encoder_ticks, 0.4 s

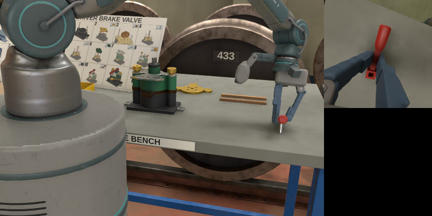R joints 59 63 66 -14 67 -38, 306 -571 877, -33 12 -94, 24 97 4, 13. Torso joints 247. Camera -670 -273 1251, 94 3 -33, 4 -100 1
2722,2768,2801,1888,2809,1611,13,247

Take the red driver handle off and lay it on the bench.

2723,2767,2806,1891,2802,1610,27,247
